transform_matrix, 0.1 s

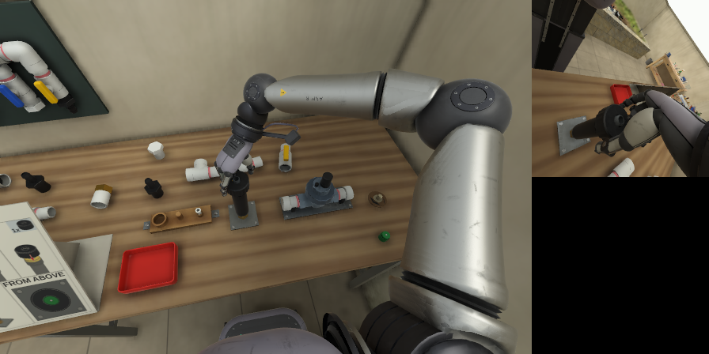R 419 4 182, 1 0 -100, -59 80 -1, 47, tips 13 -2 105, 13 80 105, 6 36 61, -8 34 55. Base. Head -9 55. Camera 121 -14 624, 56 -9 -82, -16 -99 0
matrix: -0.804 -0.595 0.011 0.419 -0.595 0.804 -0.005 0.004 -0.006 -0.010 -1.000 0.182; gripper: 0.047; thumb: 0.013 -0.002 0.105; index: 0.013 0.080 0.105; middle: 0.006 0.036 0.061; ring: -0.008 0.034 0.055
base: 0.000 0.000 0.000
head: -0.160 0.968

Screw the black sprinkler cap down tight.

matrix: -0.317 -0.948 0.003 0.420 -0.948 0.317 0.003 0.005 -0.003 -0.002 -1.000 0.182; thumb: 0.012 -0.002 0.105; middle: 0.006 0.037 0.062
